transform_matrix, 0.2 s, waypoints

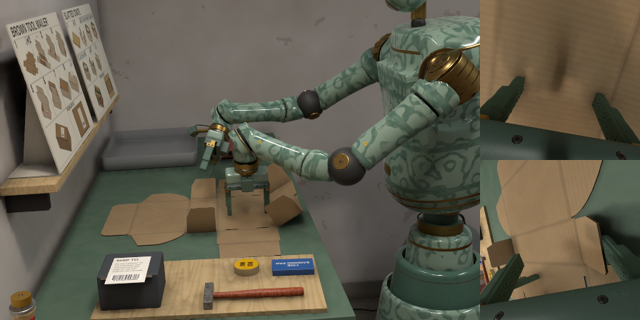R 655 -160 72, 36 60 -72, -1 -77 -64, 100. L 541 13 16, 0 -17 -99, -100 2 0, 89. Base. Camera 630 1681 641, -4 -96 -28, -100 6 -5
right matrix: 0.933 -0.011 0.361 0.655 -0.239 -0.767 0.596 -0.160 0.270 -0.642 -0.717 0.072; gripper: 0.100
left matrix: -0.023 -1.000 -0.002 0.541 -0.985 0.023 -0.172 0.013 0.172 -0.002 -0.985 0.016; gripper: 0.089
base: 0.000 0.000 0.000

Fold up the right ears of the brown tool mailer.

right matrix: 0.935 -0.015 0.355 0.657 -0.241 -0.762 0.601 -0.137 0.262 -0.647 -0.716 0.088
left matrix: -0.024 -1.000 0.003 0.540 -0.984 0.023 -0.176 0.012 0.175 -0.007 -0.984 0.003
